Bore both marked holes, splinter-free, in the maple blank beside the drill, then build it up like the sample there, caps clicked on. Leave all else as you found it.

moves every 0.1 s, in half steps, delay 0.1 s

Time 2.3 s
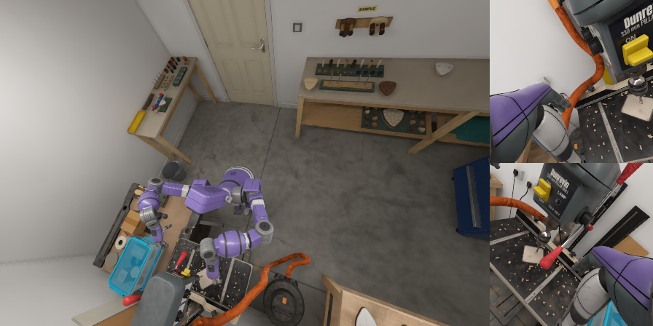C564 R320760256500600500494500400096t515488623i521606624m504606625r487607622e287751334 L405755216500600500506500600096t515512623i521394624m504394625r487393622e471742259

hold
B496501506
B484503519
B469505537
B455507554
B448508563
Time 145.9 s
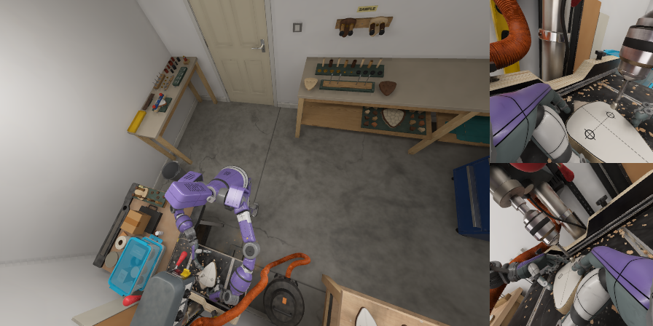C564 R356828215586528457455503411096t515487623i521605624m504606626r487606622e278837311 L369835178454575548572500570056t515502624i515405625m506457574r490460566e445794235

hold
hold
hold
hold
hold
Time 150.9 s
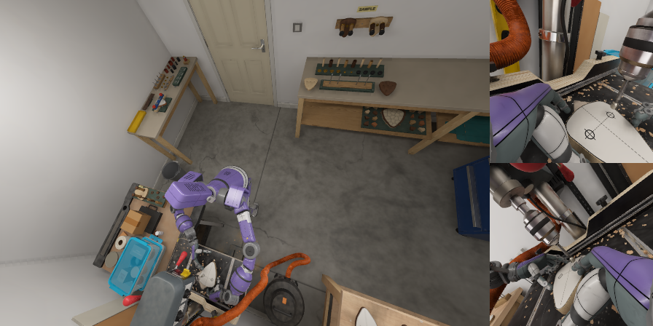C564 R356828215586528457455503411096t515487623i521605624m504606626r487606622e278837311 L369835178454575548572500570056t515502624i515405625m506457574r490460566e445794235

hold
hold
hold
hold
hold
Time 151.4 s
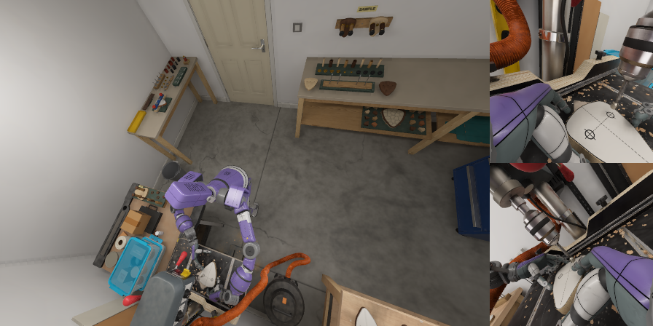C564 R356828215586528457455503411096t515487623i521605624m504606626r487606622e278837311 L369835178454575548572500570056t515502624i515405625m506457574r490460566e445794235

hold
hold
hold
hold
hold
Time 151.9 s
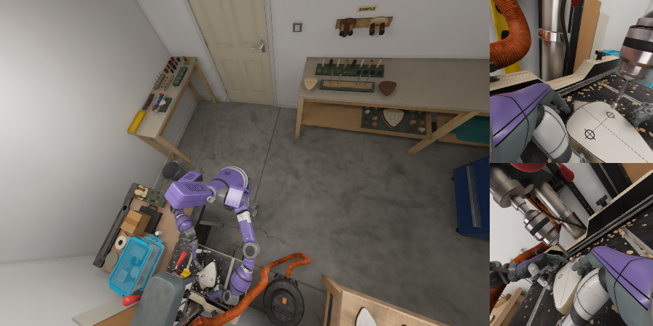C564 R356828215586528457455503411096t515487623i521605624m504606626r487606622e278837311 L369835178454575548572500570056t515502624i515405625m506457574r490460566e445794235

hold
hold
hold
hold
hold
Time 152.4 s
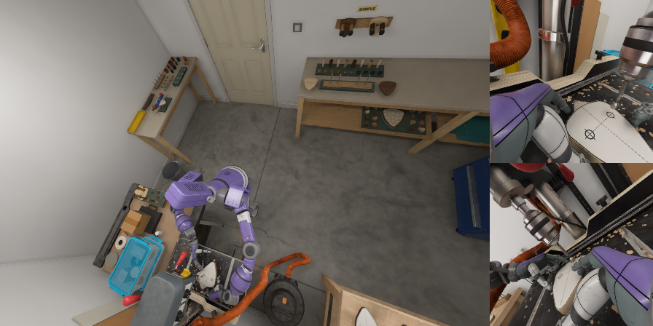C564 R356828215586528457455503411096t515487623i521605624m504606626r487606622e278837311 L369835178454575548572500570056t515502624i515405625m506457574r490460566e445794235

hold
hold
hold
hold
hold
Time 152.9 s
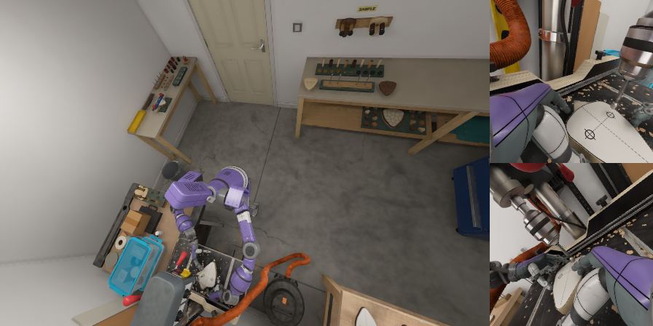C564 R356828215586528457455503411096t515487623i521605624m504606626r487606622e278837311 L369835178454575548572500570056t515502624i515405625m506457574r490460566e445794235

hold
hold
hold
hold
hold
